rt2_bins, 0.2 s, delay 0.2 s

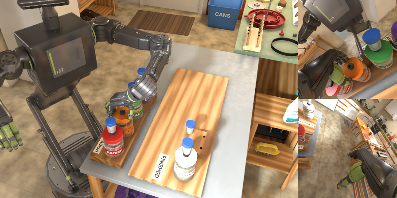R 358 -352 281, 0 0 -100, 100 0 0, 96, tips 15 -12 123, 21 106 124, 4 106 125, -13 107 122, -28 104 102. L 408 45 147, -3 -5 -100, 91 42 -5, 60, tips 5 -9 123, 21 -84 125, 5 -84 124, -12 -83 121, -27 -82 111. Base. Camera 1112 -414 991, -56 48 -68, 65 76 0

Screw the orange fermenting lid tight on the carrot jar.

0 128 128 128 128 128 128 0 128 128 128 128 128 128 128 128 128 128 128 128 128 128 128 128 128 128 128 128 128 129 126 122 128 127 129 128 126 135 126 128 130 128 128 134 128 128 128 128
